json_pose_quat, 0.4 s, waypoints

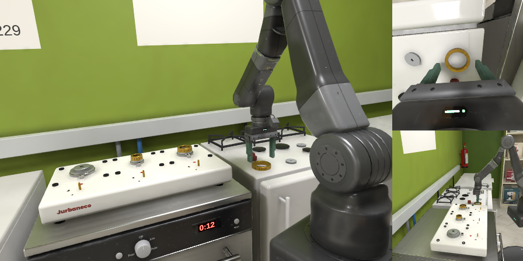R 444 -175 893, 0 0 -100, 25 97 0, 86. Base. Camera -159 528 1215, 80 -56 -23, -58 -81 -7
{"arm": {"position": [0.444, -0.175, 0.893], "rotation": [0.001, -0.127, -0.992, -0.001], "gripper": 0.086}, "base": [0.000, 0.000, 0.000]}

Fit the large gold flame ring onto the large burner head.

{"arm": {"position": [0.443, -0.174, 0.866]}}
